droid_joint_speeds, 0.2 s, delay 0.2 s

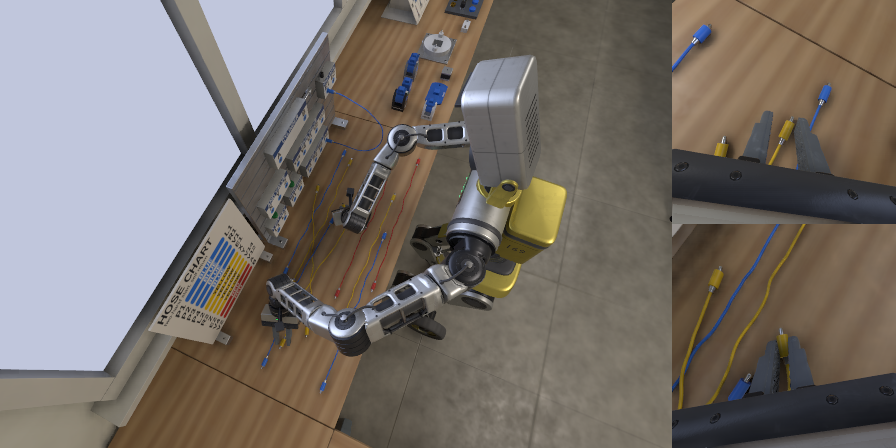R joints 82 -18 -119 66 -114 92 -40, 457 37 16, 42 -48 -77, -75 -66 0, 12. L joints 93 56 -126 74 -111 85 -46, 428 547 47, -22 61 -76, 94 34 0, 27. Torso joints 363. Base. Camera 176 534 1155, 23 -34 -91, -90 -44 -6

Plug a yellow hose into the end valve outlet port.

[0.00, 0.00, 0.00, 0.00, 0.00, 0.00, 0.00, 1.00, 0.00, 0.02, -0.01, 0.06, -0.07, -0.05, -0.05, 0.76, 0.000, 0.000, 0.000, 0.00]
